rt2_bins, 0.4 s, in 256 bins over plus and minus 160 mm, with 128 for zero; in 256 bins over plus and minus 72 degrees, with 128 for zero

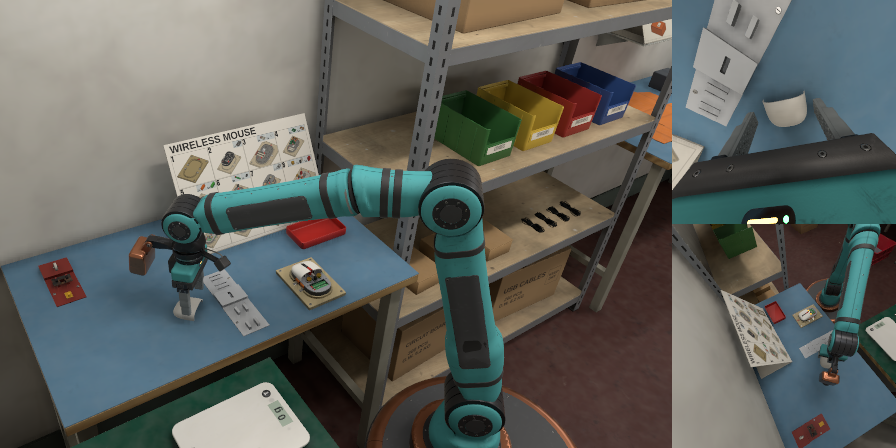R 709 254 843, 0 0 -100, -37 93 0, 78. Camera -23 1036 1829, 36 -73 -58, -87 -49 8

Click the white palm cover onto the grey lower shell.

0 129 128 111 128 128 128 74
